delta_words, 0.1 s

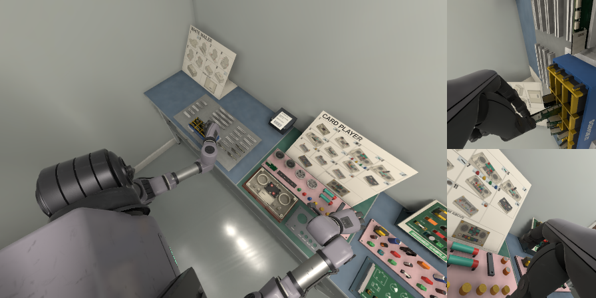R 488 731 31, 39 92 3, 89 -38 26, 96, tips 15 -12 123, 26 105 124, 5 106 125, -16 106 122, -40 102 103. L -97 741 486, -59 37 71, -76 3 -65, 0, tips 22 -38 125, 21 -52 124, 5 -36 73, -11 -33 67, -26 -32 63. Base. Camera 869, 0 90 43, 100 0 0

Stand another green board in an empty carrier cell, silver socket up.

R right 0 L down 28 tipaway 0t501490497i499507497m500501500r500500500l500500499
